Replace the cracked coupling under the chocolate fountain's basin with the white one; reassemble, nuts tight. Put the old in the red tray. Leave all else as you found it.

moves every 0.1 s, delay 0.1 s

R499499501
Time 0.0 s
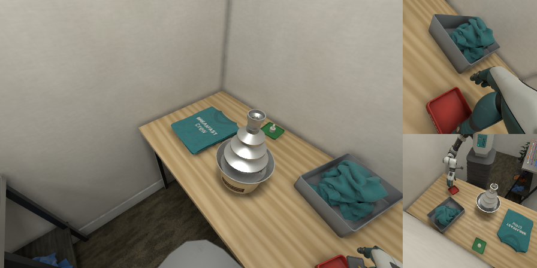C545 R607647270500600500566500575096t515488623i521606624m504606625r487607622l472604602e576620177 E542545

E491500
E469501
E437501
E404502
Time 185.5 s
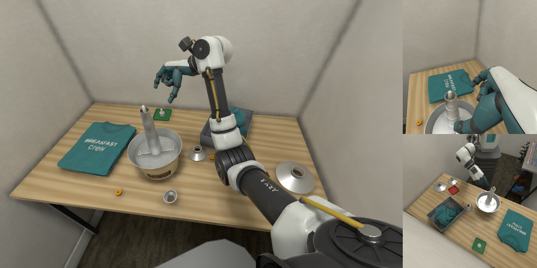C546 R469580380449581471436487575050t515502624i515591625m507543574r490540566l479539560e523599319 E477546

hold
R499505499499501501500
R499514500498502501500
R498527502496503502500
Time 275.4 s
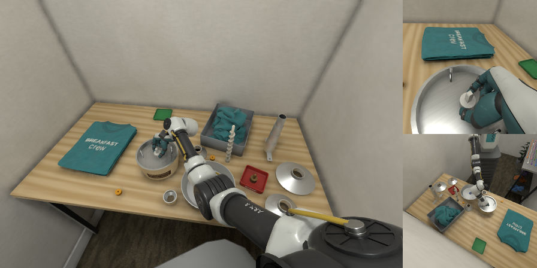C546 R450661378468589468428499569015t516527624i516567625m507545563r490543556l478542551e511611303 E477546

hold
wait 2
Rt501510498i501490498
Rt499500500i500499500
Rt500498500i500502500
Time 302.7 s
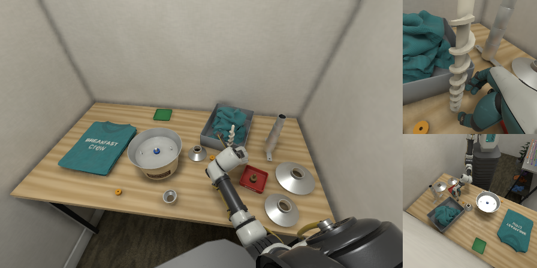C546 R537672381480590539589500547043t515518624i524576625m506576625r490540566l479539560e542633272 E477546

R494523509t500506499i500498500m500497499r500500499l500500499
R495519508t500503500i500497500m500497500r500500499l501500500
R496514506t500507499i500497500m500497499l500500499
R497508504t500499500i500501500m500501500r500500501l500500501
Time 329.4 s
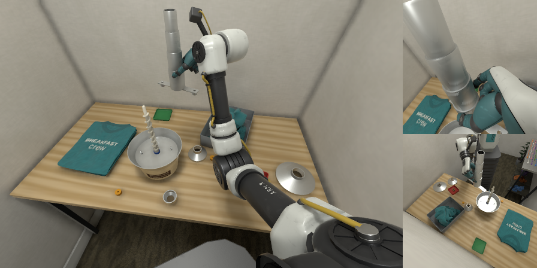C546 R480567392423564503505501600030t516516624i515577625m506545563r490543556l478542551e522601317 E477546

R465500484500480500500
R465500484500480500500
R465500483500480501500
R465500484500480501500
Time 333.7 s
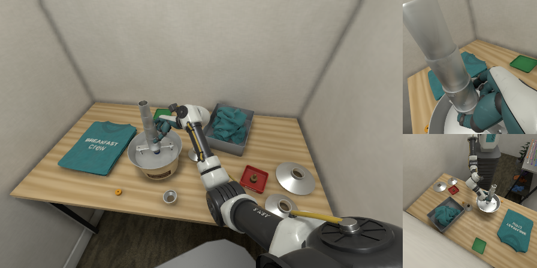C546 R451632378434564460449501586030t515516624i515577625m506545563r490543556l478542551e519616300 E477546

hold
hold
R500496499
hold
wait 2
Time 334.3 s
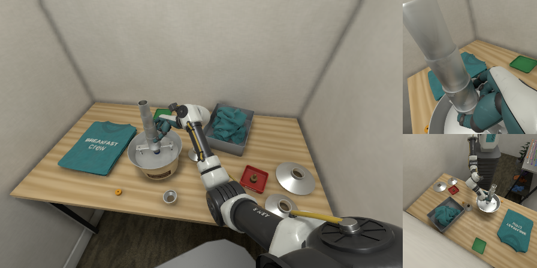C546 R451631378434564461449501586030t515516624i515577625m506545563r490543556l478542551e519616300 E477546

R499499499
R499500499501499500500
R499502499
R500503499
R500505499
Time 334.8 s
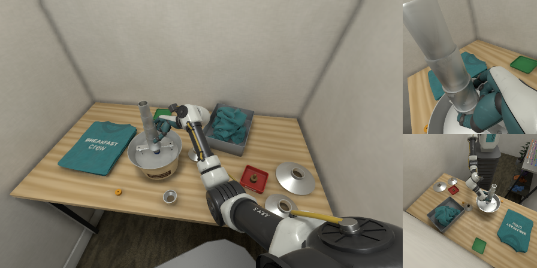C546 R451633378434564460449500586030t515516624i515577625m506545563r490543556l478542551e519616301 E477546

R500505498
hold
hold
hold
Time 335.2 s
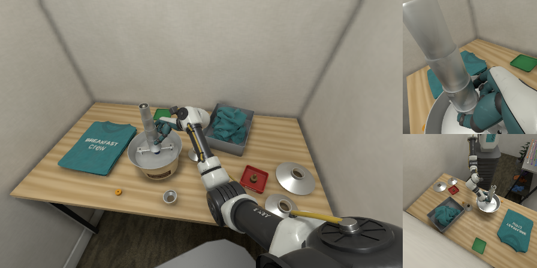C546 R451635378434564460449500586030t515516624i515577625m506545563r490543556l478542551e519617300 E477546

R500504499
R500510499
R500512499
R500508499
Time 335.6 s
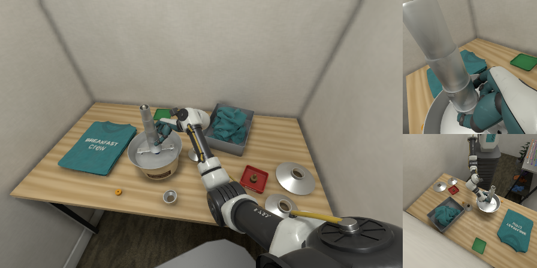C546 R451638378434564460449500586030t515516624i515577625m506545563r490543556l478542551e520617300 E477546

hold
hold
hold
R499499499t503522495i502478495
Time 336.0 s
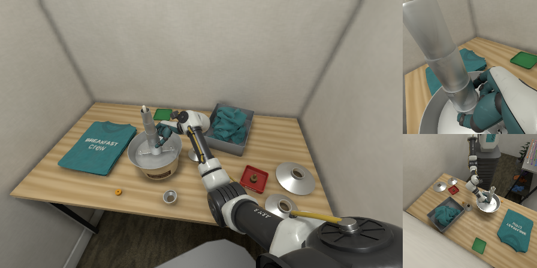C546 R451640378434564460449500586030t515516624i515577625m506545563r490543556l478542551e520617300 E477546

Rt501508499i500492499
Rt500499500i500501500
R500498498t500497500i501503500
Rt500495500i501505500
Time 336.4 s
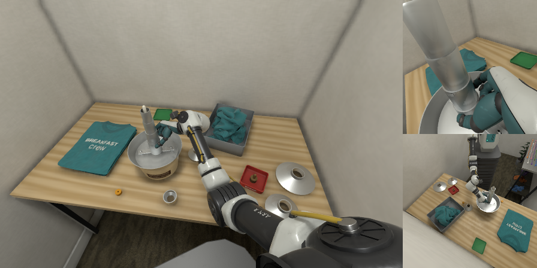C546 R451640378434564461449500586034t516514624i515580625m506545563r490543556l478542551e520617300 E477546

Rt499490500i500510500m500499505r500498503l500498503
Rt500492500i500507500m500498507r500499503l500499503
Rt500496500i500503500m500498508r500498506l501498506
R500498499m500500506r500499504l501499503
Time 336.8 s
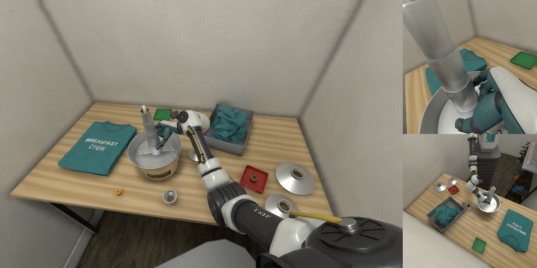C546 R451640378434564460449500586045t515506624i515588625m506543569r490542559l478541554e520617300 E477546

R503495501t500501500m500501504
R508490504m500501503r500500502l500500502
R516483509r500500502
R522476512r500500502
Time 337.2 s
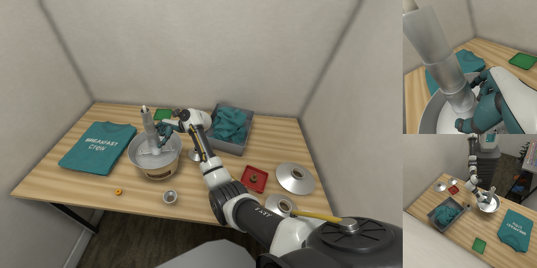C546 R453638380434564461449500586044t515506624i515587625m506544574r490541563l478540557e521617301 E477546

R524469513501499499500r500500502l500500502
R523464510502498499500r500500502
R517456506505496498500
R512451500508495497500t500506500i500494500r500499501l501499501
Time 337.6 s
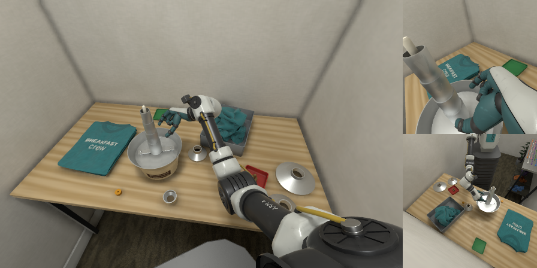C546 R463625385435565461447499585044t515506624i515587625m506544574r490541565l478540559e527614307 E477546

R507446495510494496500t500512500i500488500
R505444493511493496500
R504443492512492496500t500503500i500497500
R504444492512492496500t500511498i501489498m500500498r500501498l500501498
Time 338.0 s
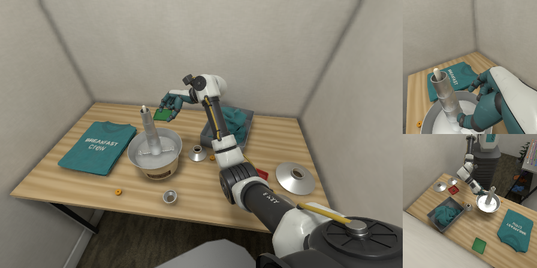C546 R467602384443575466439489578028t515517624i515576625m506544574r490540566l479539560e527608313 E477546

R504446492511492496500t500502500i500498500m499500500r500501500l500501500
R504451493509493496500t500501500i500498500m500500501
R503462494507494497500t500497501i499504501m500500501r500500501l500500501
R501474496505496498500
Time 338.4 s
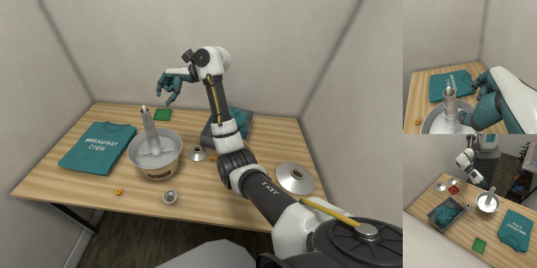C546 R469583381450582472431482570024t515519624i516573625m506544574r490541566l479540560e525600319 E477546

R500486497
hold
hold
hold
hold
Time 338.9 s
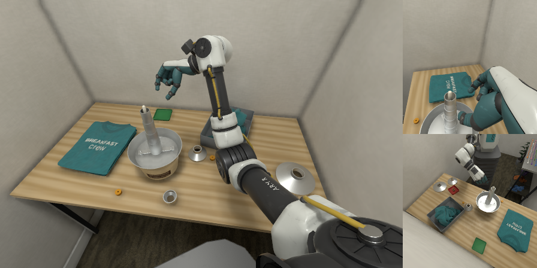C546 R469580381451583473430481568025t515519625i515575625m506544574r490541566l478539560e525598320 E477546

hold
hold
R499499498
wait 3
B500503501
B501512505
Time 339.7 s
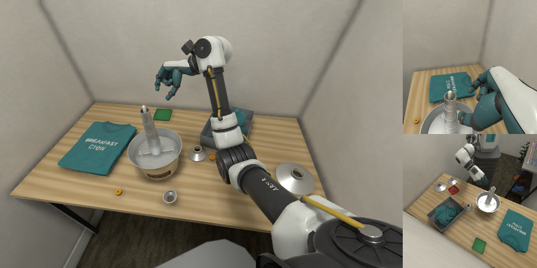C546 R469581381451583473430481569025t515519625i515575625m506544574r490541566l478539560e524598320 E477546

B502526511
R494498497 B503539517
B504550521
B505558524
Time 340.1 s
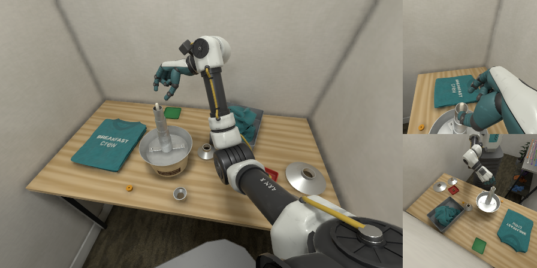C546 R467580380451583472430481568025t515519625i515575625m506544574r490541566l478539560e521598319 E477546

B505561526
B504562526
B504559525
B504553523
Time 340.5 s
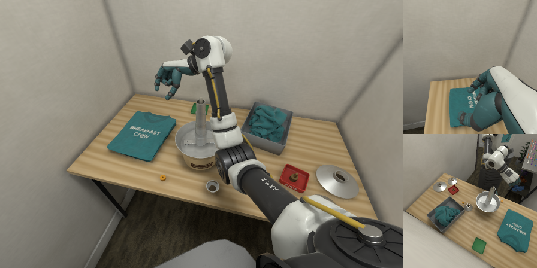C546 R469581381451583473430481568025t515519625i515575625m506544574r490541566l478539560e526598320 E477546

B503543519
B502532514
B501520509
hold
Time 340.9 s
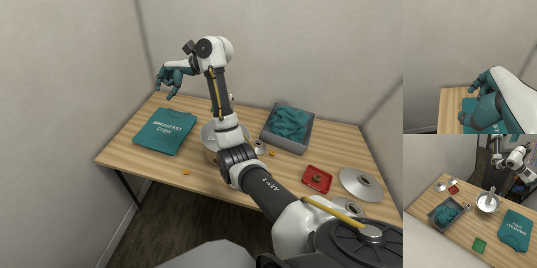C546 R470580381452583473429481568025t515519625i515575625m506544574r490541566l478539560e529598321 E477546

hold
hold
hold
hold
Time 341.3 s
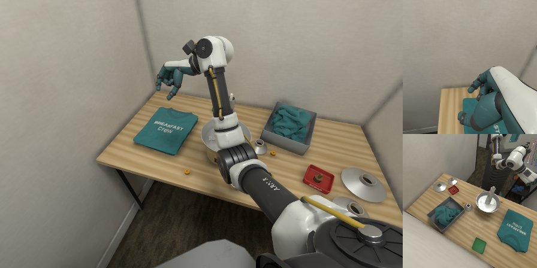C546 R469581381451583472430481569025t515519625i515575625m506544574r490541566l478539560e524598320 E477546

hold
hold
hold
hold
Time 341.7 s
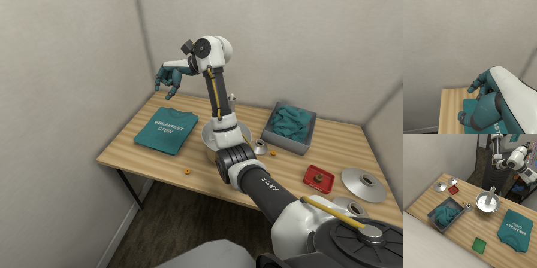C546 R469580381451583473430481568025t515519625i515575625m506544574r490541566l478539560e525598320 E477546

hold
hold
R499504497502499499500
R500512495505497498500
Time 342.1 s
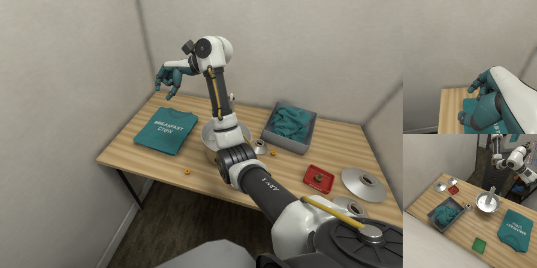C546 R469581381452583473429481568025t515519625i515575625m506544574r490541566l478539560e525598320 E477546

R503524493509494497500
R505533492512492496500
R506540491514491495500
R506543490515490495500
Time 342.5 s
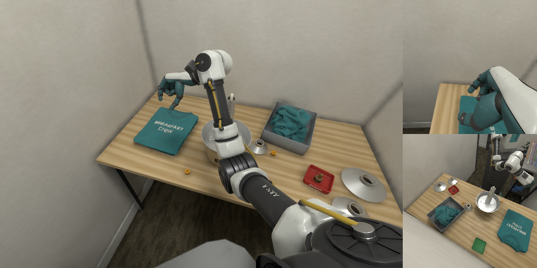C546 R471592379457588480423476559025t515519625i515575625m506544574r490541566l478539560e527604316 E477546

R506545489516490494500
R506546489516490494500
R506545489515490494500
R507545489515489495500
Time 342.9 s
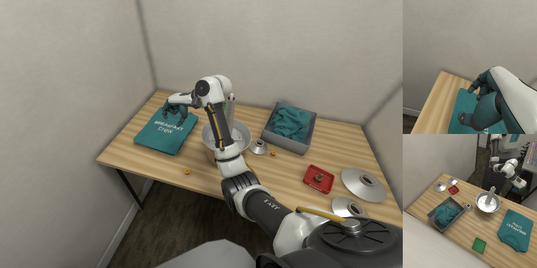C546 R474611376466594495414471542025t515519625i515575625m506544574r490541566l478539560e529614307 E477546

R507544490516489495500
R507545490516490494500
R507545489516490494500
R507546489516490494500
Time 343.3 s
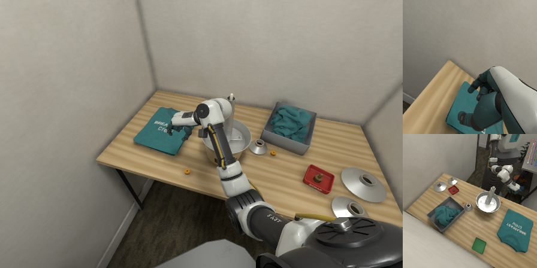C546 R478632373474596513406472520025t515519625i515575625m506544574r490541566l478539560e533624294 E477546

R507545490516490495500
R507545490515490494500
R507546489515489494500
R507545489516489494500
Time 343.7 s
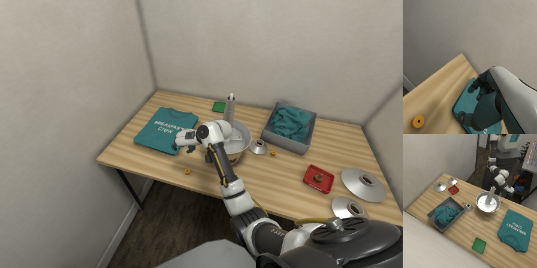C546 R481651370478593530403477500025t515519625i515575625m506544574r490541566l478539560e536629284 E477546

R507544490515490495500
R506540491514491495500
R505530493511494496500
R503519495507496498500
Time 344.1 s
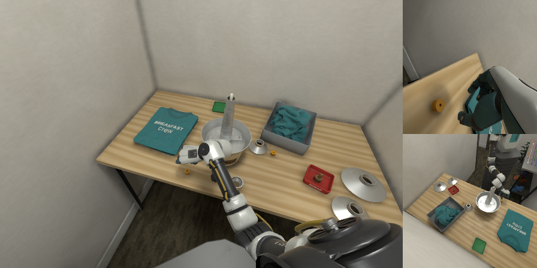C546 R484666367479588543402484485025t515519625i515575625m506544574r490541566l478539560e538631278 E477546

R501509497504498499500
hold
hold
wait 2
R499513498
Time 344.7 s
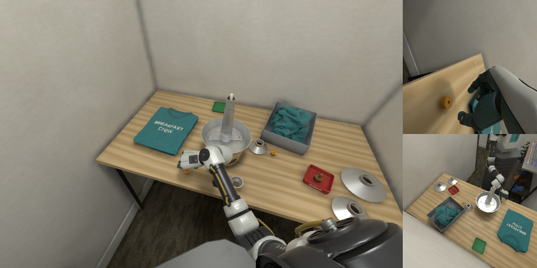C546 R484670367479586547403486482025t515519625i515575625m506544574r490541566l478539560e538632275 E477546

R499527498t500501500i500499500
R499531498
R500524499
R500513499
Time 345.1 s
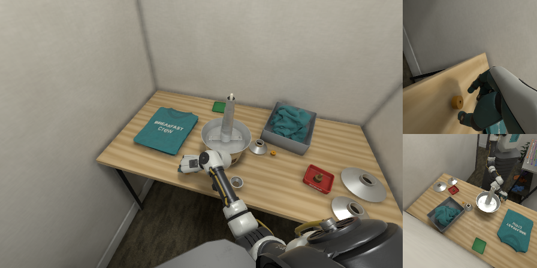C546 R484679367479586547403486482025t515519625i515574625m506544574r490541566l478539560e538632275 E477546

hold
hold
R499500499t501505500i500494500
Rt501512500i500488500
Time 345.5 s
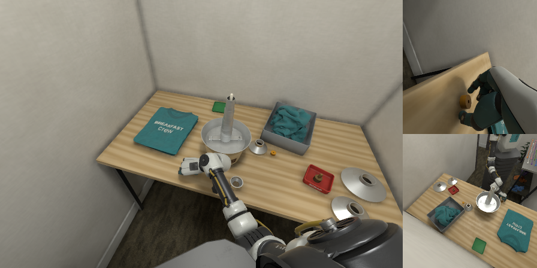C546 R484682367479586547403486482023t514520624i515574625m506544574r490541566l478539560e538632275 E477546

Ri500488500
Rt501502499i500497499
Rt502507498i501491497m500500499r500500499l500500499
Rt503514496i503485495m500500497r500500497l501500497
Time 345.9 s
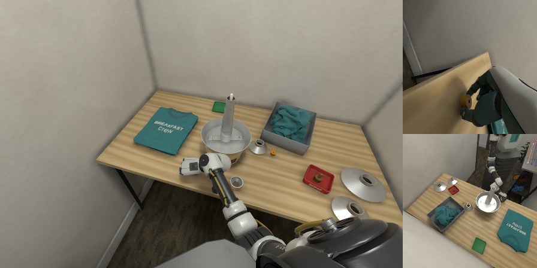C546 R484682366479586547403486482013t514527625i515566626m506544574r490541566l478539560e538632275 E477546

Ri502487496
R499497499t503515496m500500497r500500497
R499494499t501509498i500494498m500500497r500500497l501500498
R499488500m500500497l500500498
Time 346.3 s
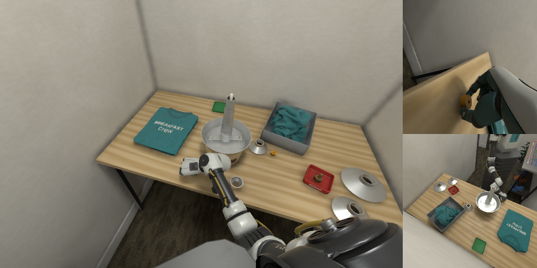C546 R484682366479586547403486482012t515528624i516564625m506544571r490541563l479539557e538632275 E477546

R499482500t500508498i501493498m500500497r500500497l500500498
R500477499m500500497r500500497l500500498
R500475499
R500479499m500500497r500501497l500501498
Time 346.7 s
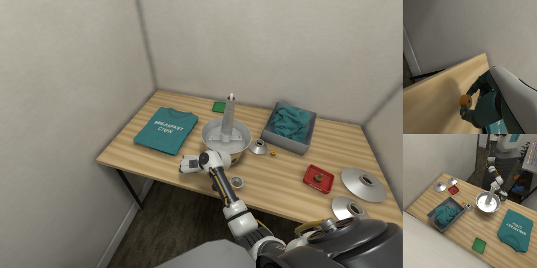C546 R484676366479586547403486482012t515528624i515565625m506544567r490540560l479540555e538632275 E477546

R499485499
R499491499
Rm500501498r499501499l500501498
hold
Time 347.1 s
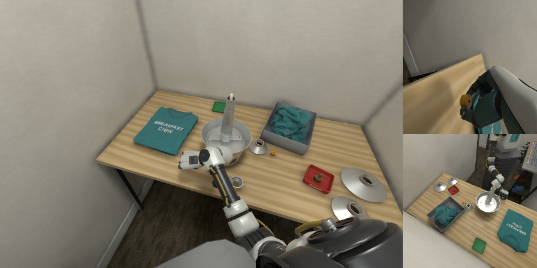C546 R484670366479586547403486482012t515528624i515565625m506544565r491541557l479541552e538632275 E477546

hold
Rr500501499
hold
R499498500
hold
R499499500
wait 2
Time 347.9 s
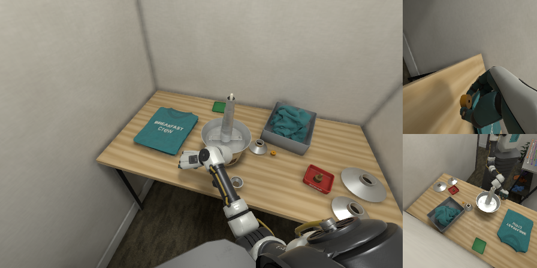C546 R484670367479586547403486482013t515528624i515565625m506545563r490543556l478541551e538632275 E477546

hold
R500491501
R500482504500502499500
R501468508500505499500
R502458511499507499500
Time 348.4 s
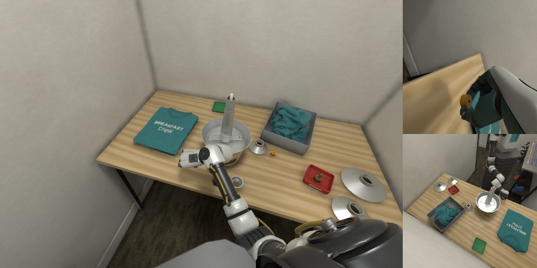C546 R484666368481586548402487484013t515528624i515565625m506545563r490543556l478541551e538632276 E477546

R506450514500509499500
R511449516500512498500
R515449518500515499500
R518451519499517499500
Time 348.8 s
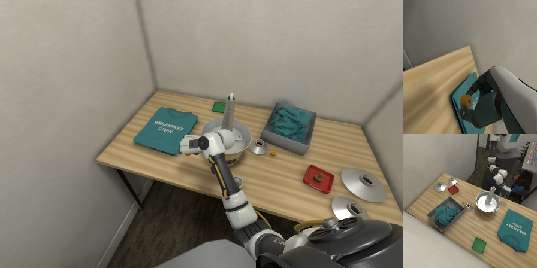C546 R487649373487586549401488496013t515528624i515565625m506545563r490543556l478541551e537630280 E477546

R519459519500517499500
R519469519500518499500
R518485519500518499500t500509498i501491498
R517497520500519499500t500508498i501492498
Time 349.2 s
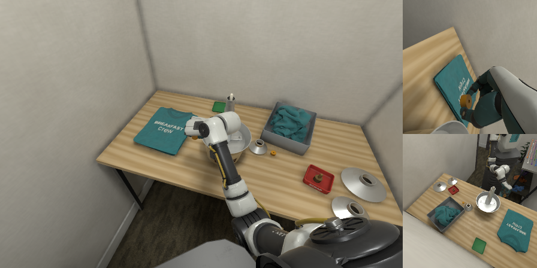C546 R495633381500587550403489520013t515528624i515565625m506545563r490543556l478541551e536628287 E477546

R517507519500520499500t500509498i501491498
R517509520500520499500t501511497i502489497
R516510519500519499500t501513497i502487497
R516510518501516499500t501515496i502485496
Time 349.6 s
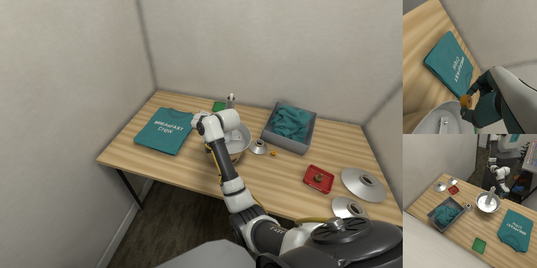C546 R504635391516587547413490548012t514528624i516565625m506545563r490543556l478541551e534626289 E477546

R514509514501510499500t501517495i502483495
R512507510500502499500t501515496i502485496
R509505505500492499500t501508498i501492498l500501500
R508504501501485499500t501507498i501493498
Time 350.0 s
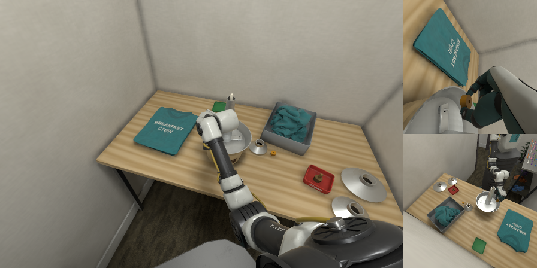C546 R510639396521587545418491557012t514528624i515565625m506545563r490543556l478541551e538626291 E477546

R506504498501481500500
R505503497500481500500
R505502498500481500500t501509498i501491498
R505502498500483500500t501508498i501492498
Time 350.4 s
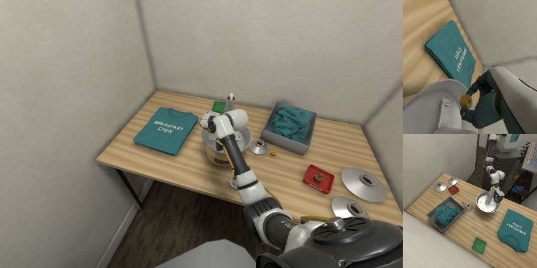C546 R512641396510587549407491534013t514527624i515565625m506545563r490543556l478542551e549624294 E477546

R504501498500487501500
R502501499500491501500
R501499499500495500500
hold
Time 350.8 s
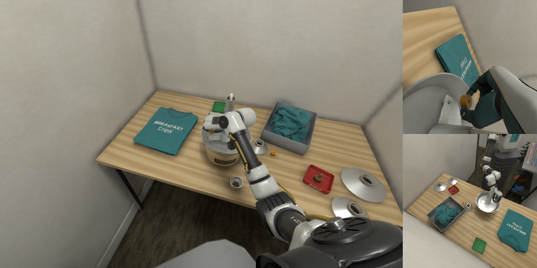C546 R513642396501587550402491518013t514527624i515565625m506545563r490543556l478542551e554622296 E477546

hold
hold
R500499499500501501500
R500502499501501502500
R500510498
